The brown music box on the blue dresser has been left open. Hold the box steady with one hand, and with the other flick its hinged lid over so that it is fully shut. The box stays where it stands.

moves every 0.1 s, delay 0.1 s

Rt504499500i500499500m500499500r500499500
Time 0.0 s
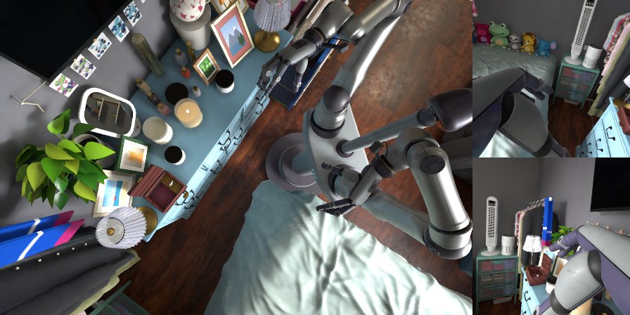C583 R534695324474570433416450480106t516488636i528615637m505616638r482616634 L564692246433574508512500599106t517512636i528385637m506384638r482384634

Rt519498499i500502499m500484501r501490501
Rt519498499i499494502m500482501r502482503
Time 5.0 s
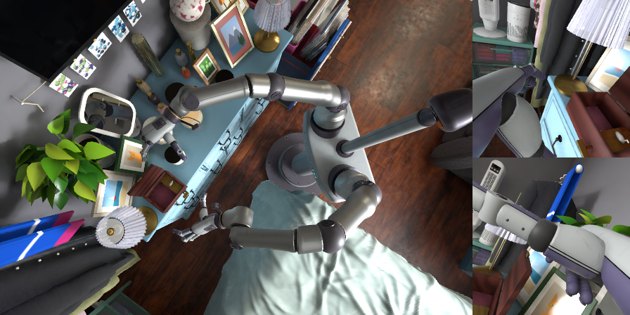C583 R420734278461575447438436456020t636522546i526588638m505528583r489524577 L450762224440565547560497580106t516540616i531359617m505357617r479357614

R499500499
R500500500 L499500500
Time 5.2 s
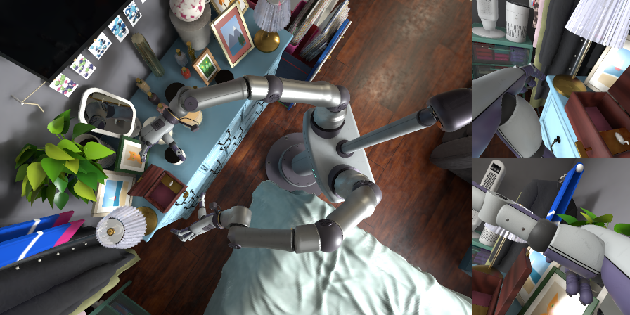C583 R420734278461575446438436456020t636522546i526588638m506528583r489524577 L450762224440565547559497580106t516540616i531359617m506357617r479357614

hold
R498503499 L495502504
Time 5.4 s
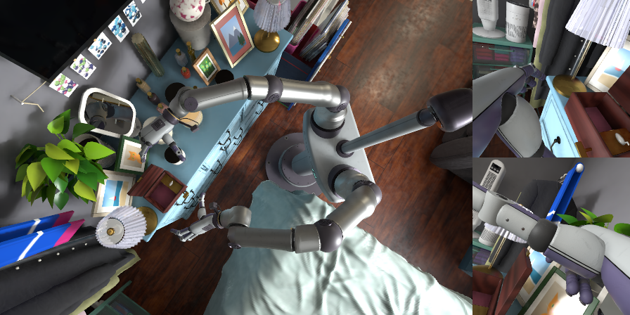C583 R420734278461575446438435456020t636522546i526588638m506528583r489524577 L449762224440565547559498580106t516540616i531359617m506357617r479357614

R496510497 L488504509
R494517496501500500500 L482508514
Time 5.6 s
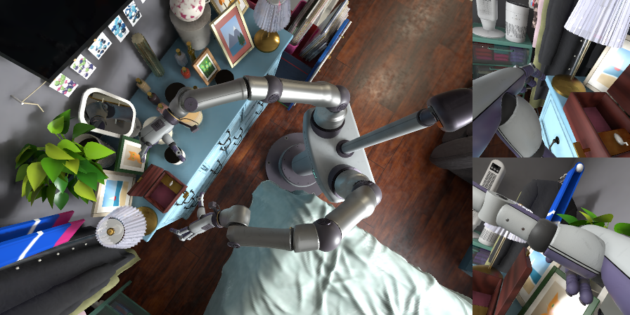C583 R419736277461575446438436456020t636522546i526588638m506528583r489524577 L447763225440565547559497580106t516540616i531359617m506357617r479357614

R493520495 L478510516
R493521494501501499500 L477511516
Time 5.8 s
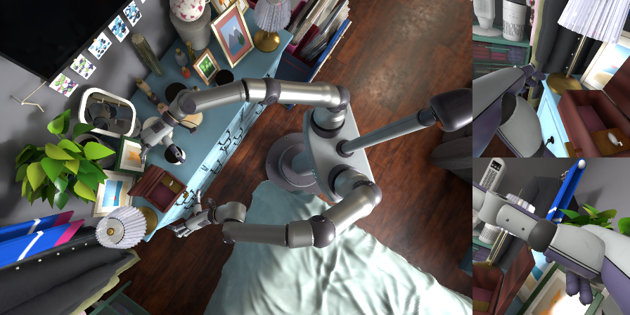C583 R417741276461575447438436455020t636522546i526588638m505528583r489524577 L442765229440565547560497580106t516540616i531359617m506357617r479357614

R494519494501501499500 L480510514
R496515495 L484509512
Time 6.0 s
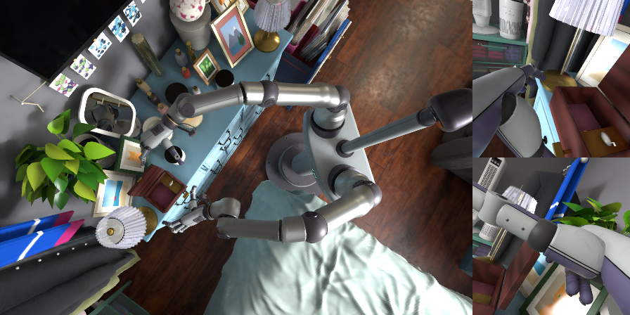C583 R416745275461576448437437455020t636522546i526588638m506528583r489524577 L438767232440565547559497580106t516540616i531359617m505357617r479357614

R497512496 L488507509
R498506498 L493504506
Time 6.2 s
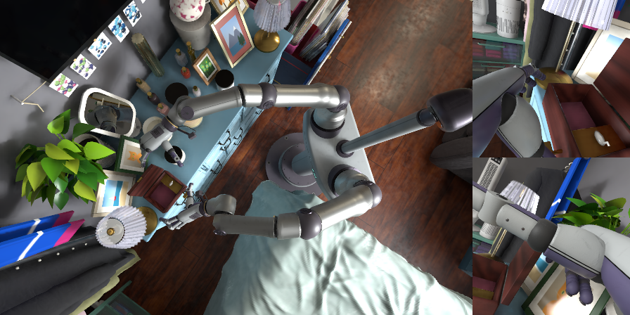C583 R415748274461576448437437455020t636522546i526588638m505528583r489524577 L435769235440565547559497580106t516540616i531359617m506357617r479357614

R499503499
L499500500
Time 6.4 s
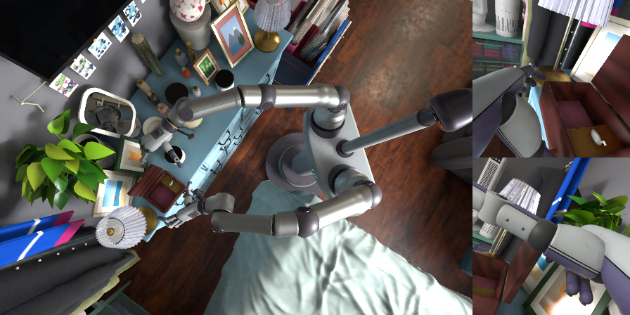C583 R415748274461576448437437455020t636522546i526588638m506528583r489524577 L434769235440565547559497580106t516540616i531359617m506357617r479357614

hold
Lt500499500r500502501
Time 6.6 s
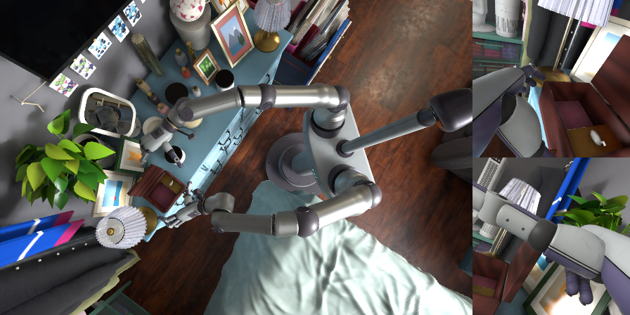C583 R415748274461576448437437455020t636522546i526588638m506528583r489524577 L434769235440565547559497580106t516540616i531359617m505357617r479357614

Lt500494506i499506506m500506506r501508506
Lt500490509i499511510m500512510r501513511
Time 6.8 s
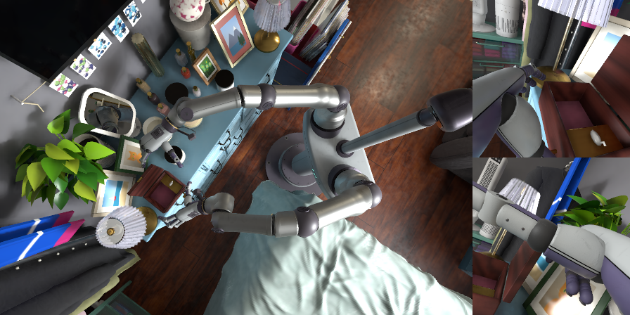C583 R415748274461576448437437455020t636522546i526588638m505528583r489524577 L434769235440565547559497580106t516538618i531360619m506358619r480360616

Lt500489509i499512510m500512510r501512510
Lt501489508i499511508m500511509r501510508
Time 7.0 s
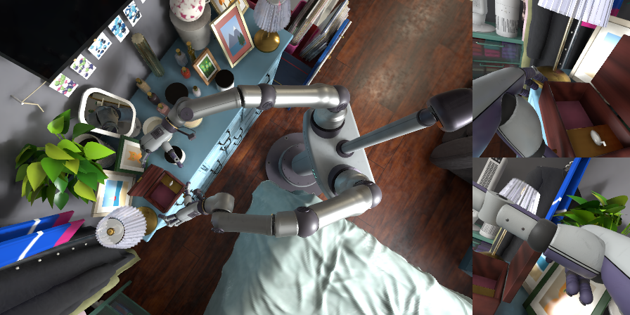C583 R415748274461576448437437455020t636522546i526588638m506528583r489524577 L434769235440565547560497580106t515533623i530368626m505367626r481369624

Lt501496504i500499499m500498498r500502501
Lt501501498i500499498m500496496
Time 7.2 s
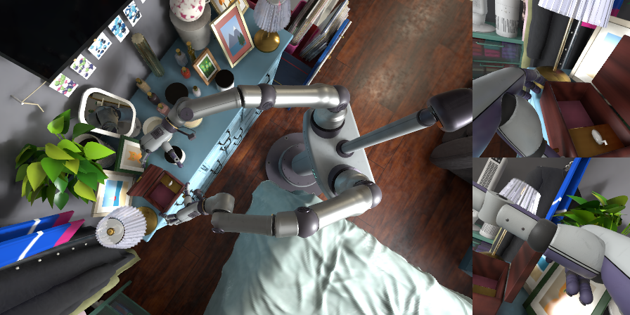C583 R415748274461576448437437455020t636522546i526588638m506528583r489524577 L435769235440565547559497580106t516529626i530370628m506371629r481373627

hold
Lt501497501i500504502m500502501r500502502
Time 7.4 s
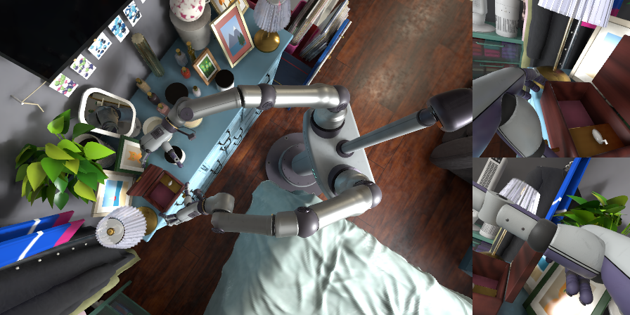C583 R415748274461576448437437455020t636522546i526588638m505528583r489524577 L434769235440565547559497580106t516532623i530369626m505366625r481371625

Lt500495504i500505503m500504503r500503503
Lt500496503
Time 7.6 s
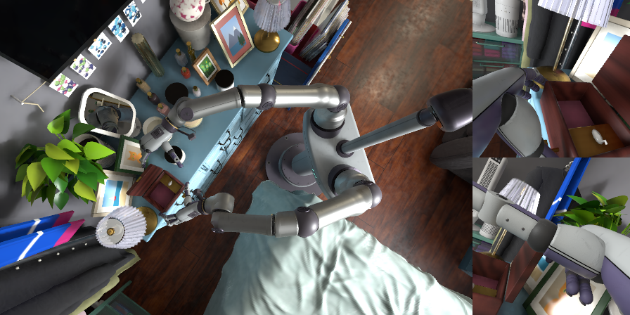C583 R415748274461576448437437455020t636522546i526588638m506528583r489524577 L434769235440565547559497580106t517529626i530371627m506369627r481373627

Lm500501501
L500500500500501500500t501496502i500504502m500501501r500502501
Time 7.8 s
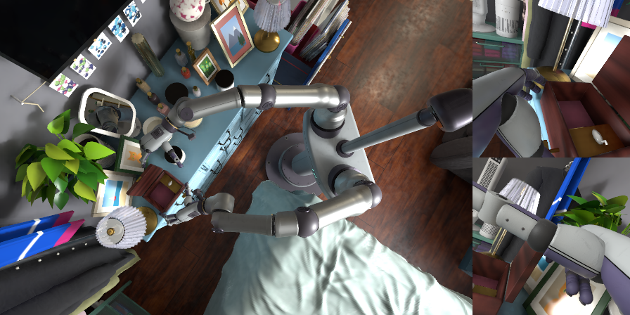C583 R415748274461576448437437455020t636522546i526588638m505528583r489524577 L434769235440565547559497580106t516528626i530371628m505370628r481374628

Lt501495502i500505503m500502501
Lt500494503i500506504m500503502r500502501
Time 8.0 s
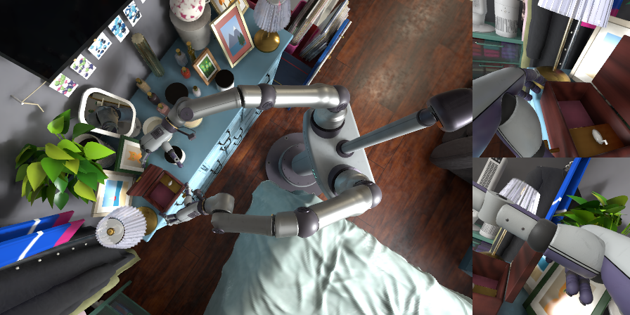C583 R415748274461576448437437455020t636522546i526588638m506528583r489524577 L434769235440565547560497580106t517527627i530371628m505371629r481375629

Lt500494503i499508504m500503502r500502501
R505498496501498501500 Lt500494502r500502501
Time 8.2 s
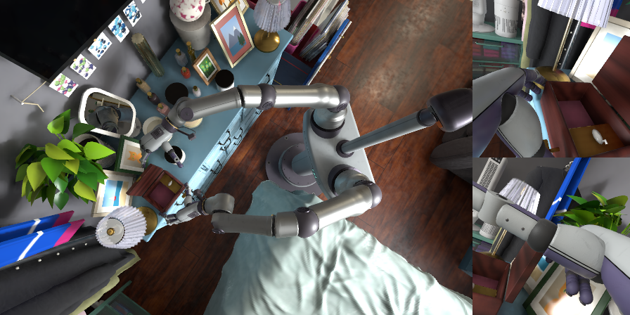C583 R415748274461576448437437455020t636522546i526588638m506528583r489524577 L434769235440565547560498580106t516527628i530371629m506373630r482376629

R511496492502496502500 Lt501493502i499509504m500503501r500502501
R517495487503495503500 Lm500502501r500502501
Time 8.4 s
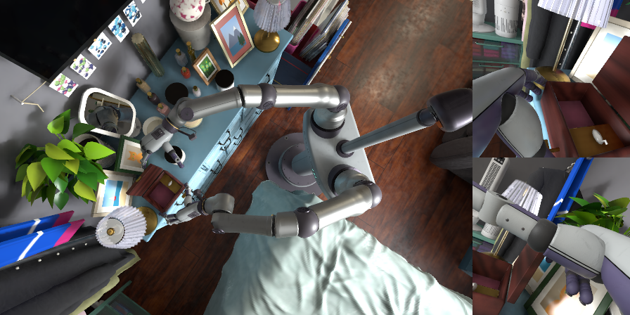C583 R417747272461576448439436453020t636522546i526588638m506528583r489524577 L434769235440565547560498580106t516525628i530371629m505374631r482377630

R521495483504494504500
R523498481504492504500i500499499
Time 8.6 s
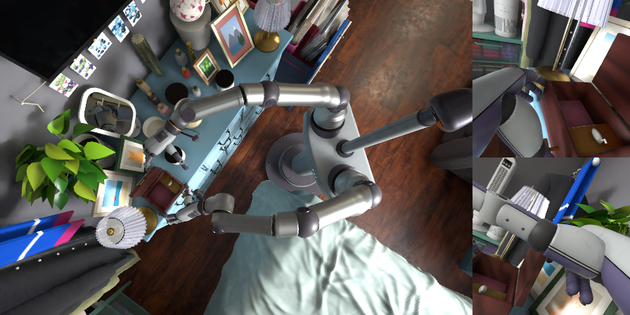C583 R421746268461576449443436448020t636522546i526588638m505528583r489524577 L434769235440565547560497580106t516524628i530370628m505375631r482378630

R523503482504491504500
R522508483504492504500
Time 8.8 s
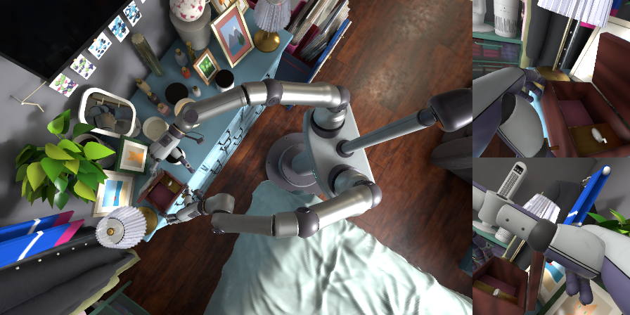C583 R426747264462577449449436443019t636522546i526587638m506528583r489524577 L434769235440565547560497580106t517523629i530369628m506376631r482379630

R522512483504495503500
R520516484504496501500
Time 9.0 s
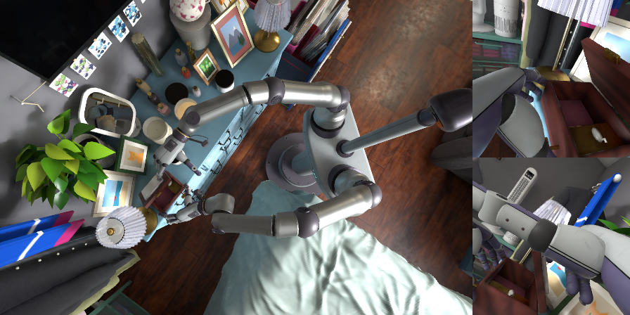C583 R431749261462577449453436439019t636522546i526587637m506528583r489524577 L435769235440565547560497580106t517523629i530369628m506376631r482379630

R517520486504497500500i500501501
R513521490503497499500 Lt500498501
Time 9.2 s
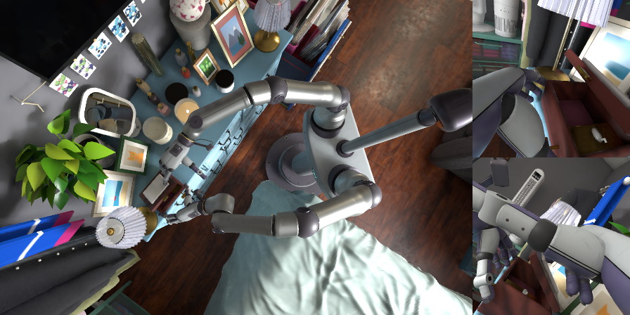C583 R435754257463579451454438436019t636522546i526587638m506528583r489524577 L434769235440565547560497580106t517523629i530369628m505376631r482379630

R509518493502498499500i500500502
R505515496501499499500
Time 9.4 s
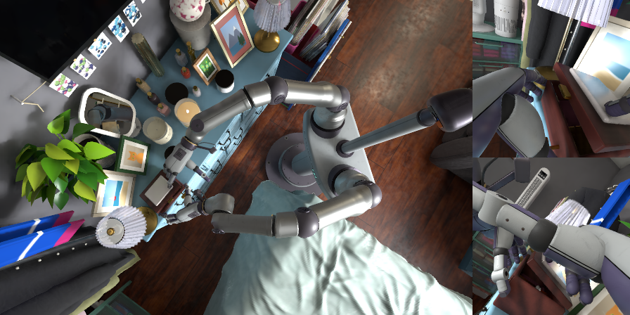C583 R437758256464580451455440434020t636522546i526588639m505528583r489524577 L434769235440565547560497580106t517523629i530370628m506376631r482379630

R502511498i500498500 Lt500498500i499512505
R500506501i500499499
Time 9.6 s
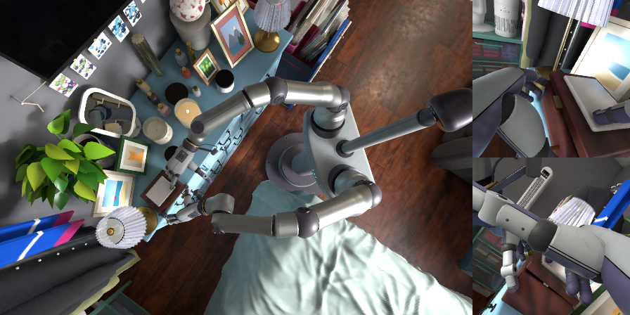C583 R438760255464580451455440434019t636522546i526587639m505528583r489524577 L434769235440565547560497580106t517523629i530370628m506376631r482379630

R500503501i500500498
Ri500501498
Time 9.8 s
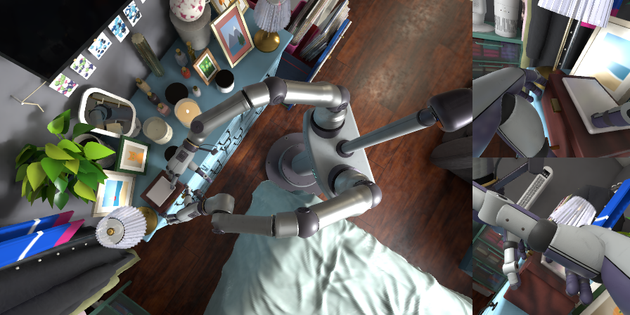C583 R438761255464580451455440434020t636522546i526588638m505528583r489524577 L434769235440565547560497580106t517523629i530370628m506376631r482379630

hold
Ri500499499
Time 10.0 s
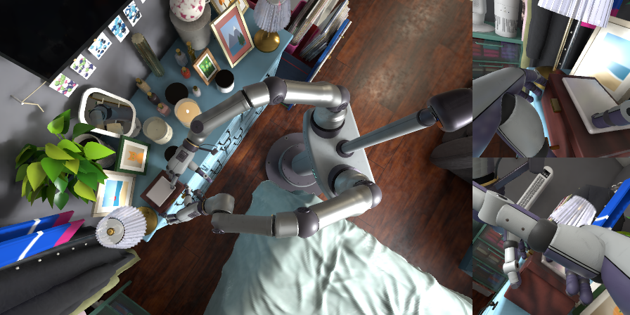C583 R438761255464580452455440434020t636522546i526589637m506528583r489524577 L434769235440565547560497580106t517523629i530370628m505376631r482379630

R500501500i500497500
R500503500i500496501
Ri499493502
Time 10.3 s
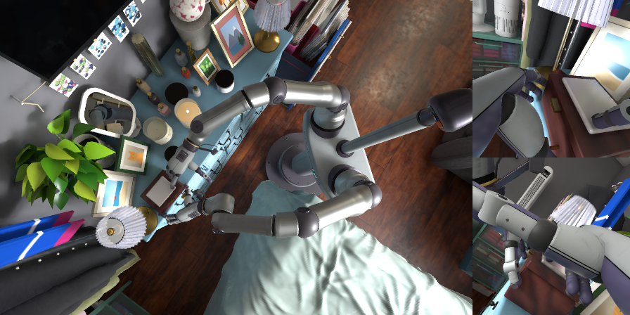C583 R438761255464580451455440434020t636522546i526588637m506528583r489524577 L434769235440565547560497580106t517523629i530370628m506376631r482379630

hold
R500503499i499493501
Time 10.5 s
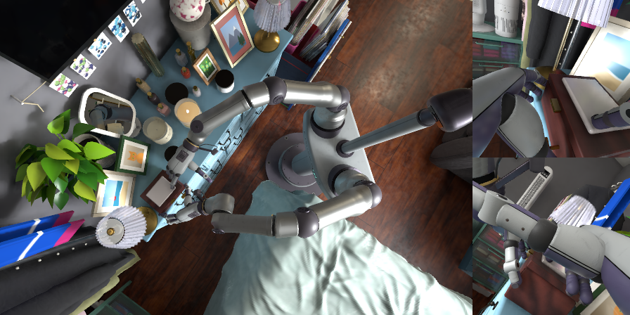C583 R438761255464580451455439434019t636522546i526587638m505528583r489524577 L434769235440565547560497580106t517523629i530370628m506376631r482379630

hold
R500504500i500495499 Lt497499501i499511505
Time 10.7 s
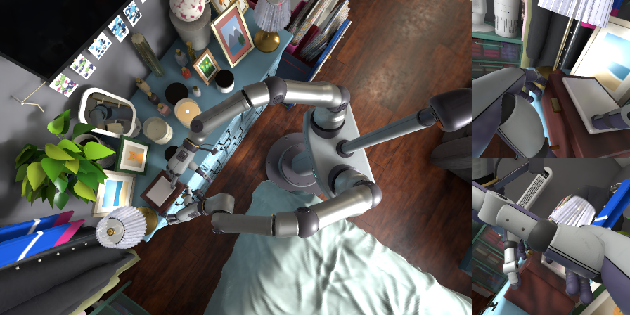C583 R438761255464579451455439435019t636522546i526586639m506528583r489524577 L434769235440565547560497580106t517523629i530370628m506376631r482379630

R501497500i500497498 L501499499t499500500i500504502
R502487501i500501498 L503499498t501500500i500499500
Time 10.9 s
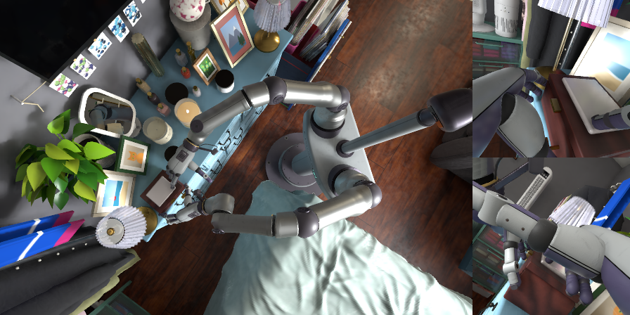C583 R438760255464580451455440434018t636522546i526585638m505528583r489524577 L435769235440565547560497580106t516524629i530370629m506376631r482379630

R506475503i500502498 L507496494t500500499i500498499m500499499r500499499
R511467506i500503500 L511492490t501502498i500498498m500497498r500497498
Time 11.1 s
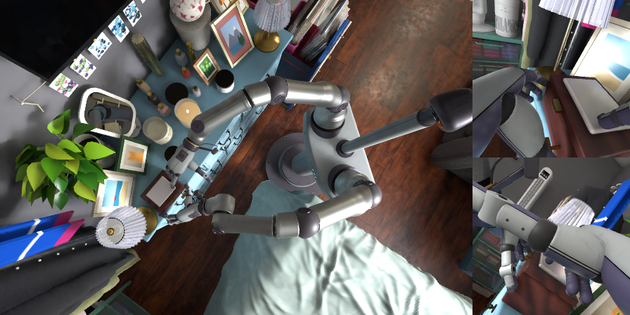C583 R439755256464580451455440434019t636522546i526586637m506528583r489524577 L436768234440565547560497580106t517524629i530369628m506375631r482379630

R517468509 L514486484t500504498i500497497m500495497r499495497
R520471511 L515481481t500508496i501494494m500490493r499490492
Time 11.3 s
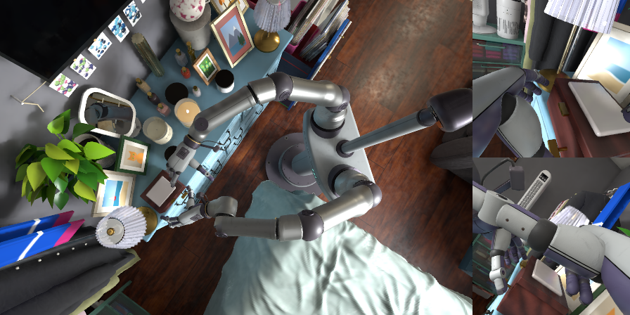C583 R443748258464580451455440434019t636522546i526587637m505528583r489524577 L439766230440565547560498580106t517526627i530367627m506373629r482376629

R523474513i500500501 L514473477t500514490i501490490m500488491r498482485
R525476514 L512469475t500512490i501490489m500486488
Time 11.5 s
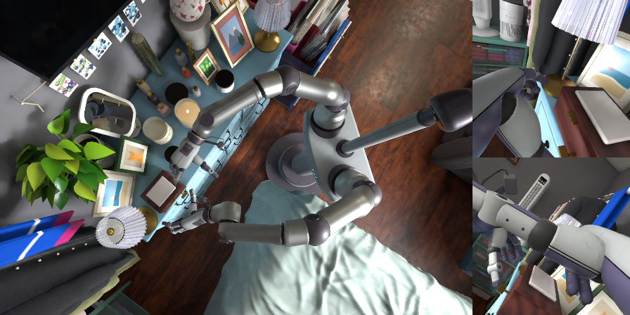C583 R447742260464580452455440434019t636522546i526587638m505528583r489524577 L442760226440565547560498580106t517534623i531362622m506365624r481367621

R526479513 L508467477500500500500m500489491
R524484512 L504470480t500503496r499494495
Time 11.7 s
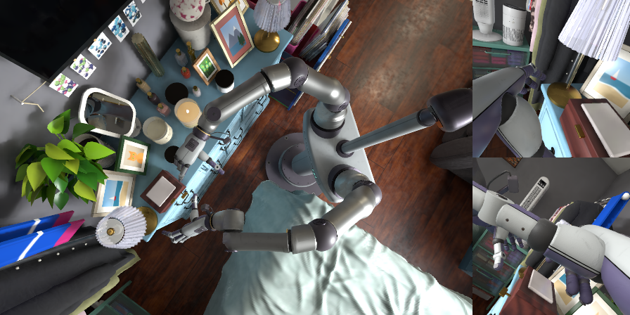C583 R453737263464580451455440434020t636522546i526587638m506528583r489524577 L444753220440565547560498580106t517540617i532356615m506357617r480358614

R519488511 L501475484t500501498
R515491509 L500480487
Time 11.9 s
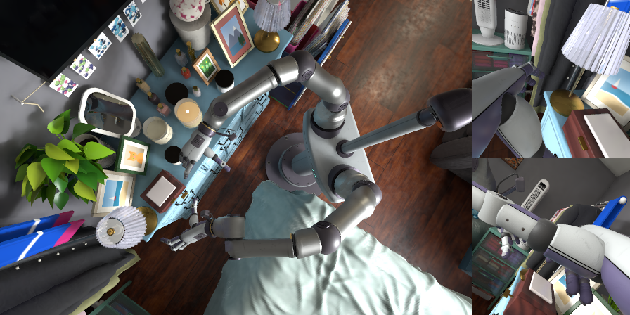C583 R458735266464580451455440434020t636522546i526587638m506528583r489524577 L444747217440565547560497580106t517541615i532356614m505354615r479355612

R509495505 L499489493
L500496497
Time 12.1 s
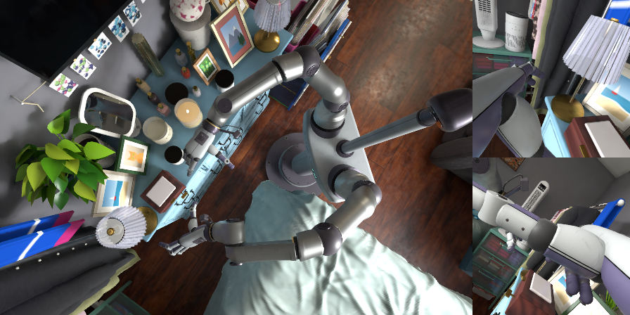C583 R460733267464580451455440434019t636522546i526587638m505528583r489524577 L444744215440565547560497580106t516541615i532355614m505354615r479355611

hold
hold
